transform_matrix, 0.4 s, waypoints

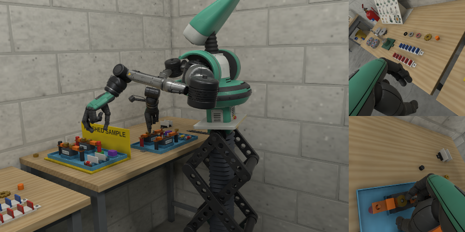R 361 -3 91, -5 9 -99, 53 -84 -10, 23, tips 15 21 124, 14 74 126, 6 44 74, -10 40 66, -21 39 59. L 313 499 223, 0 0 -100, -71 -71 0, 36, tips 15 -21 125, 23 -72 126, 7 -72 126, -10 -40 66, -22 -39 59. Base. Camera -406 1478 502, 38 -90 -20, -92 -38 -3
right matrix: 0.845 0.532 -0.046 0.361 0.534 -0.840 0.093 -0.003 0.011 -0.103 -0.995 0.091; gripper: 0.023; thumb: 0.015 0.021 0.124; index: 0.014 0.074 0.126; middle: 0.006 0.044 0.074; ring: -0.010 0.040 0.066; little: -0.021 0.039 0.059
left matrix: 0.706 -0.708 -0.004 0.313 -0.708 -0.706 -0.002 0.499 -0.002 0.004 -1.000 0.223; gripper: 0.036; thumb: 0.015 -0.021 0.125; index: 0.023 -0.072 0.126; middle: 0.007 -0.072 0.126; ring: -0.010 -0.040 0.066; little: -0.022 -0.039 0.059
base: 0.000 0.000 0.000

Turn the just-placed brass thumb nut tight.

right matrix: 0.118 0.988 -0.102 0.362 0.993 -0.117 0.018 -0.009 0.006 -0.103 -0.995 0.093; gripper: 0.022; thumb: 0.015 0.020 0.124; index: 0.015 0.073 0.125; little: -0.021 0.040 0.059
left matrix: 0.699 -0.716 -0.004 0.312 -0.716 -0.699 -0.009 0.499 0.003 0.010 -1.000 0.223; middle: 0.007 -0.073 0.126; ring: -0.010 -0.040 0.065; little: -0.022 -0.039 0.060
